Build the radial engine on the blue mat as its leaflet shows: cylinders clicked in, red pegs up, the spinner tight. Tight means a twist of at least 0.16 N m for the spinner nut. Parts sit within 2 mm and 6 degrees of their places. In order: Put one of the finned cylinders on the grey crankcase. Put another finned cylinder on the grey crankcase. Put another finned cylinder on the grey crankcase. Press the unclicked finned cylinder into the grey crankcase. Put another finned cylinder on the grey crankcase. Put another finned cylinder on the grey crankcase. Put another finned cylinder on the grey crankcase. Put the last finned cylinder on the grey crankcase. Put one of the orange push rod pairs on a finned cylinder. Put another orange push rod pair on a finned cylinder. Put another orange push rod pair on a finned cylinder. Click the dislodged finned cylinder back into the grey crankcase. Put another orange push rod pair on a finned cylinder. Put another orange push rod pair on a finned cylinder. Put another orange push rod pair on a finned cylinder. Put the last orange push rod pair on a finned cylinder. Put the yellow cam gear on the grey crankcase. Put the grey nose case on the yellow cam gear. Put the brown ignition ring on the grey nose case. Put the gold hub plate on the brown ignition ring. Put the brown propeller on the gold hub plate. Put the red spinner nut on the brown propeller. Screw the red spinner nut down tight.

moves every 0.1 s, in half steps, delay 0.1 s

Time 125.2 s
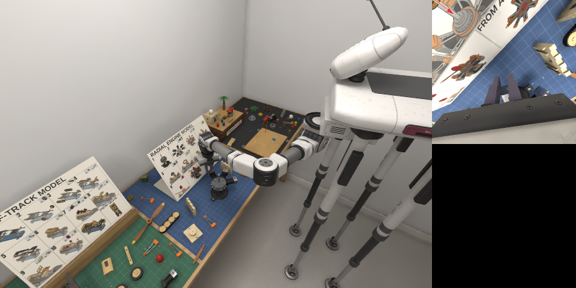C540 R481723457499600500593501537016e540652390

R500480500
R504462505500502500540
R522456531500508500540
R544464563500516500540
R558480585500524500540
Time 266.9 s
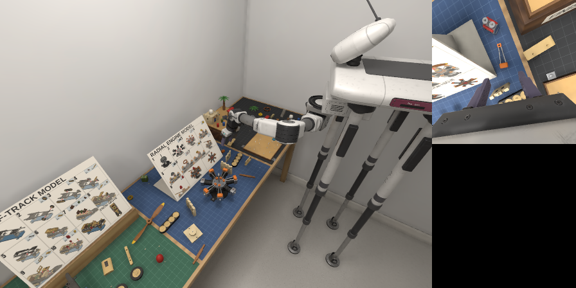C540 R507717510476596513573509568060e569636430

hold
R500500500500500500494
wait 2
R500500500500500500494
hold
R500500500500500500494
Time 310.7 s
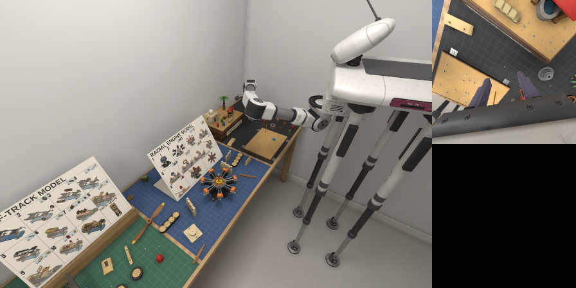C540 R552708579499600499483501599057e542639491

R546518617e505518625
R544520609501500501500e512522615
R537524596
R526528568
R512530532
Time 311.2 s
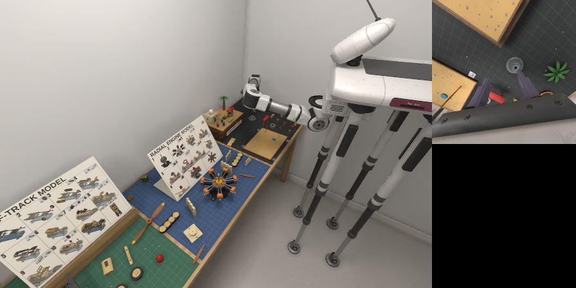C540 R562714605499600499483501599057e545644519

R501524507
R499510499500500500500
R499502499
hold
hold
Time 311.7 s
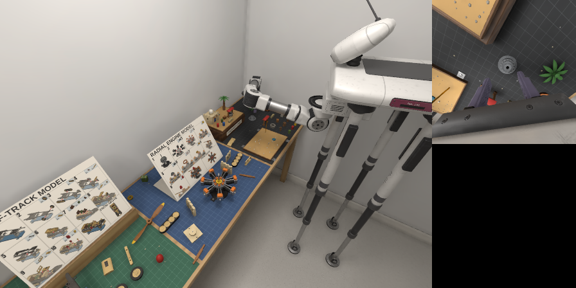C540 R563717607499600499483501599057e545645521

hold
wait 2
R498516507503500500500
R496534514
R497556511503500500500
R498566507
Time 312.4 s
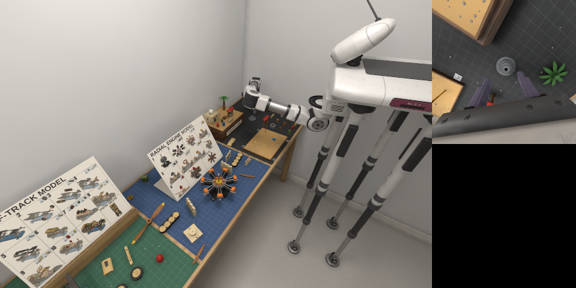C540 R562722609499600501483499599057e545649522

R500560503
R500546503
R499534501
R500524500
R500514500
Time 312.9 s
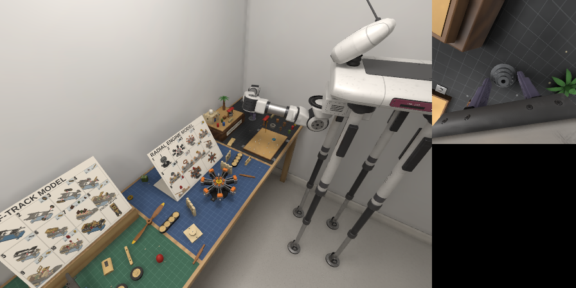C540 R562736610499600501483499599057e544655524

R500504500
hold
hold
R500500500500500500494
hold
hold
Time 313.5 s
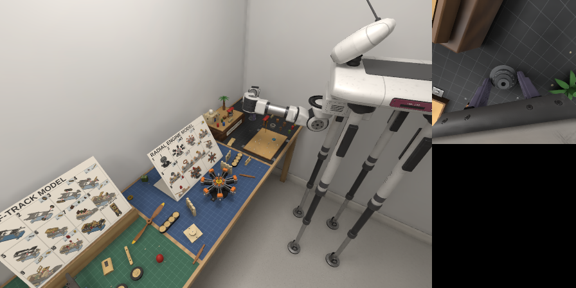C540 R562737610499600501483499599051e544656524

R500500500500500500494
hold
R500500500500500500494
hold
R500500500500500500494
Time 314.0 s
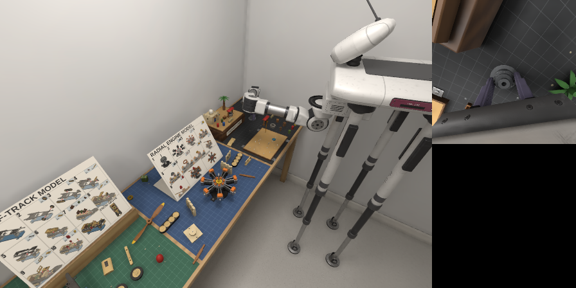C540 R562737610499600501483499599042e544656524

R500496500
R500480500
R499458499
R499424499
R497398494
R487394471
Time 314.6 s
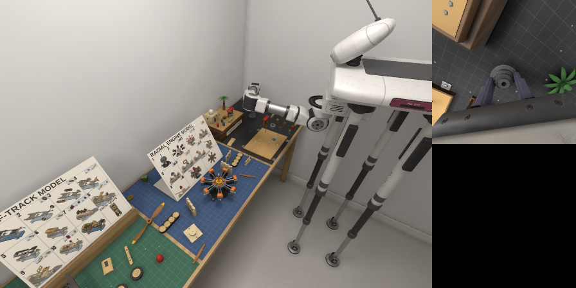C540 R562724610499600501483498599042e545647521

R476408441
R465440410
R459470392
R457486386e488494379
R455488384e497496377
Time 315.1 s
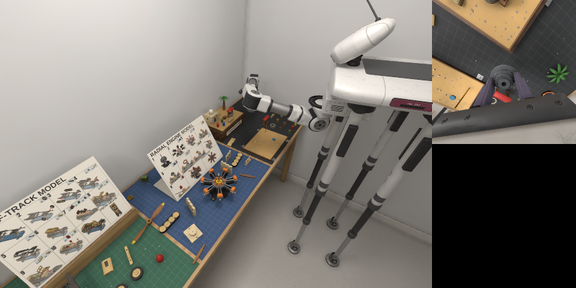C540 R554707588498600501483498599042e542638495

R455488384500500500500
R455488384
R455488384
R455488384
R455486384
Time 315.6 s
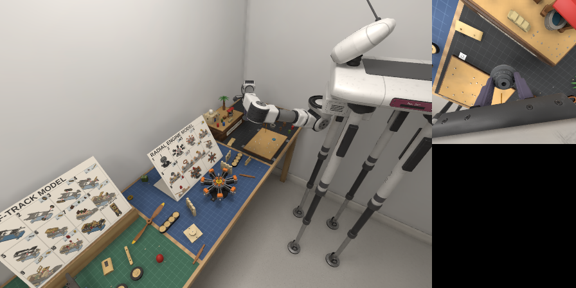C540 R541704553499600501483498599042e547637463

R455486384
R457488386
R457488386e553510409
R455488384e557510417
R455488384e558510427
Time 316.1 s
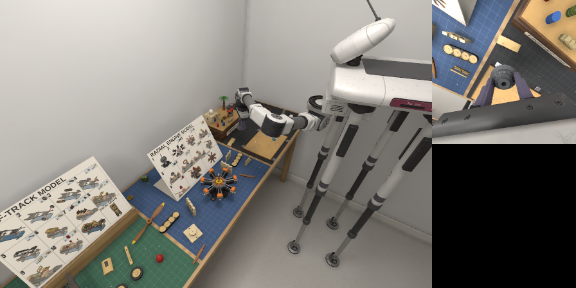C540 R530700525499600501483499599042e562638437

R455488384
R457488383
R457488386
R457488386
R457488386
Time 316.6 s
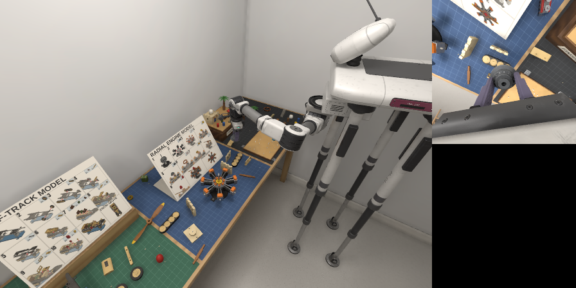C540 R517697490499600501483499599042e577640421

R457488386
R457488386
R455490384
R457490383
R455488384
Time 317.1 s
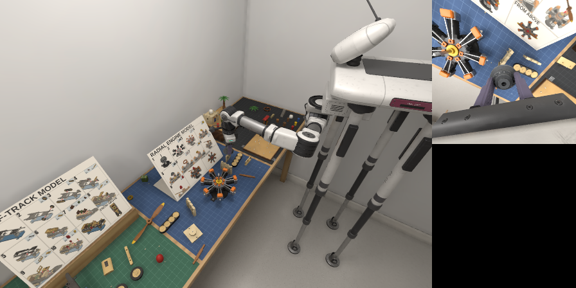C540 R506694461499600500483499599042e585642415

R457488386
R459494392
R466516415
R475538442
R487542471
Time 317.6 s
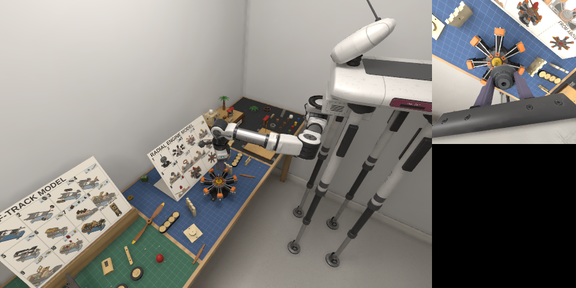C540 R496694434499600500483500599042e585645415

R496532493
R500516500
hold
hold
hold
hold
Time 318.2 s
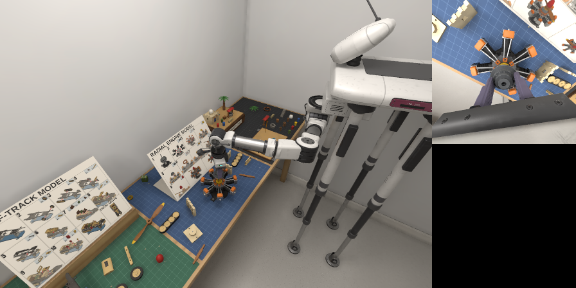C540 R495700431498600499483500599042e585647414

hold
R500502500
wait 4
R501504501
R500508500
R500510500
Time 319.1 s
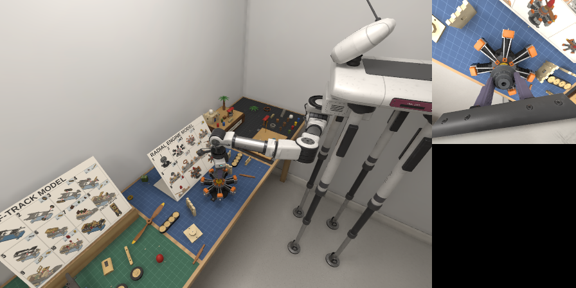C540 R495701431498600499483500599042e585648414

R500510500
R500510500499500501500
R500510500
R500510500
R500510500
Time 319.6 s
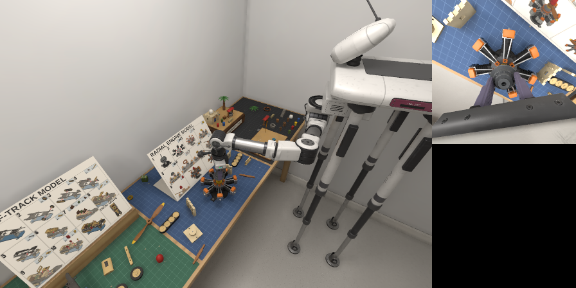C540 R495703431498600499483501599042e585649414

R500510500
R500510500
R500510500
R500500500
hold
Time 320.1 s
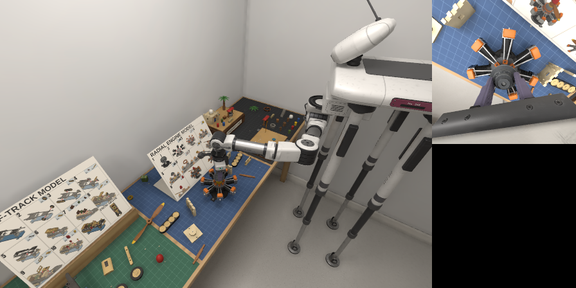C540 R495705431497600499483501599042e585650414

hold
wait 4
R503500500
hold
R504502502501500499500
hold
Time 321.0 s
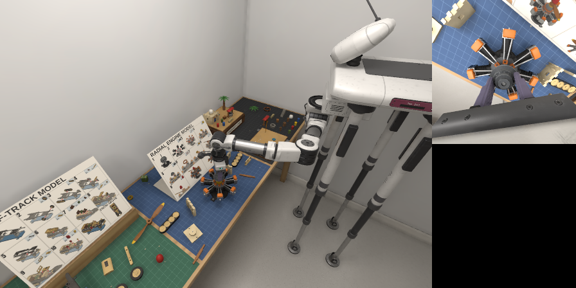C540 R495705431497600499483501599042e585650414

R501502501
hold
R500502500
hold
R501500499
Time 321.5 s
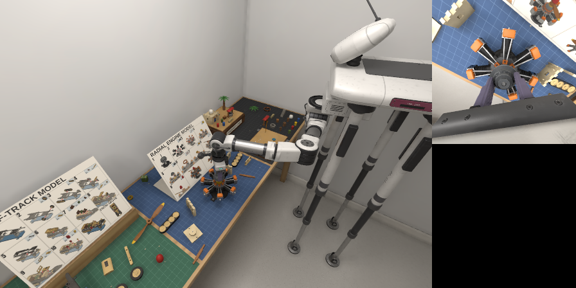C540 R495705431498600499483500599042e585650414

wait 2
R504500499
R503500500
R503502500
R503504500
R503508500
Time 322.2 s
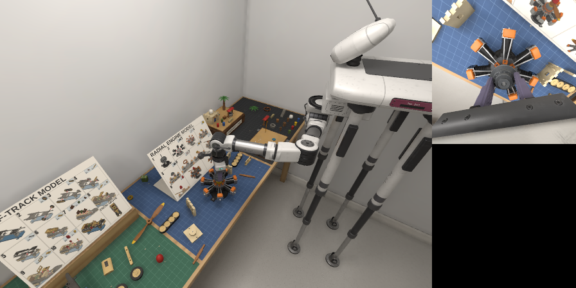C540 R495705431497600499483500599042e585650414

R503510500
R503510500
hold
hold
R503504500
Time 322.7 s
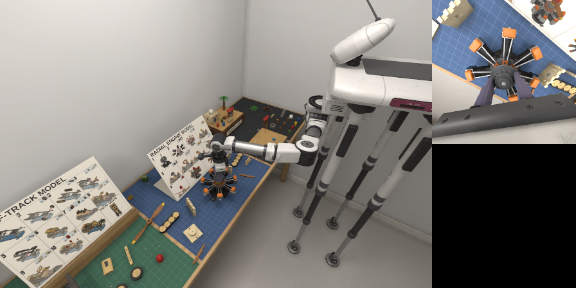C540 R495707431498600499483500599042e585651413

R503512500
R501522501
R501526501
R500522500
R500516500
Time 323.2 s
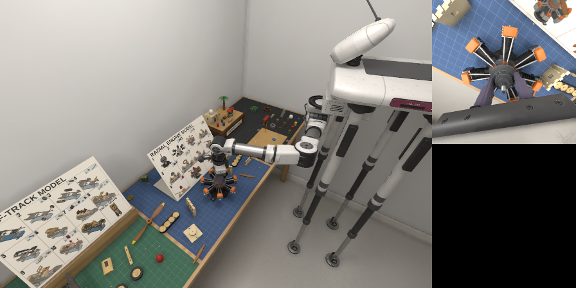C540 R495712431498600499483500599042e585653413

R500510500
R500506500
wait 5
R500506500
hold
hold
R500500500
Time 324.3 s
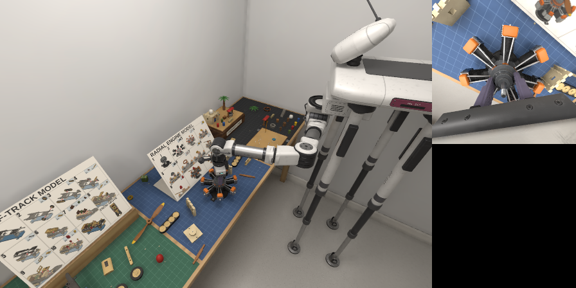C540 R495713431498600499483500599042e585654413

hold
hold
hold
R500500500500500500513
hold
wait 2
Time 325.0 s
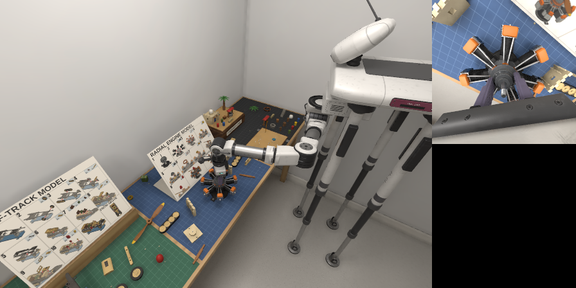C540 R495713431498600499483500599047e585654413

hold
hold
R500494500
R500480500
R500454500
R501418501
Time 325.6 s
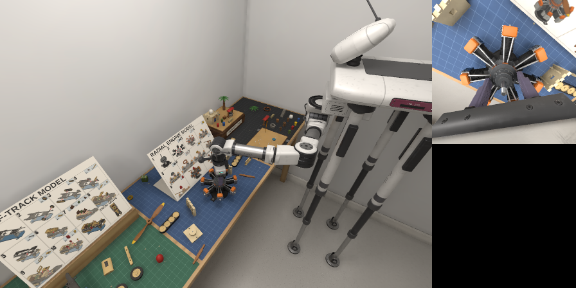C540 R495710431498600499483500599055e585651413

R510406518500500500515
R529434557
R546472593
R554498608
R556508611500500500500
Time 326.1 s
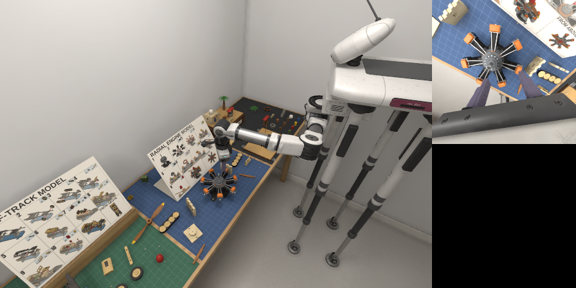C540 R502694446498600499483500599070e588642414

R558512612
R558514612
R556514614
R555514612e472496517
R555514612e465498521
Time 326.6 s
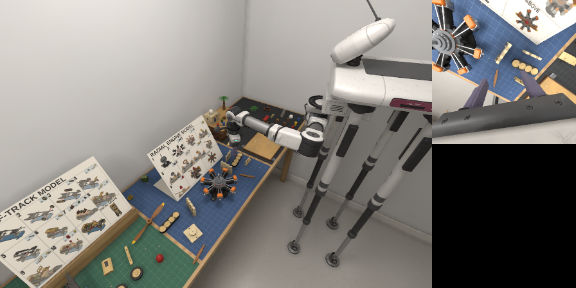C540 R518698476498600499483500599070e585640416

R556514614500500500500e456496529
R558512612e451488538
R556512611
R556512611
R555514612
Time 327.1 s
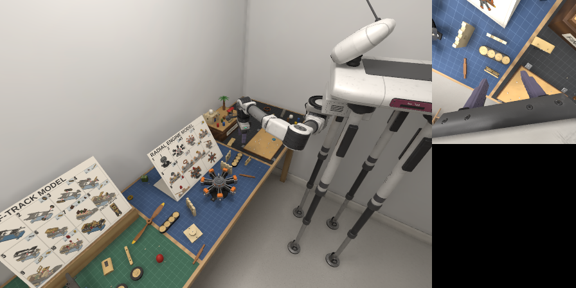C540 R533701507498600499483501599070e571636427

R555514612
R556514611
R556512611e434496591
R555512612
R556514611
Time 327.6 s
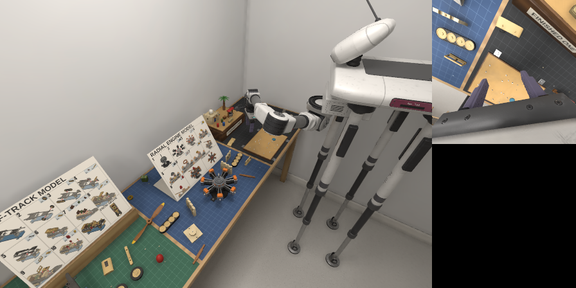C540 R548705537498600499483500599070e553634452

R556514611
R556512611
R556514611499500499500
R556514611e477510630
R556514611e486516625
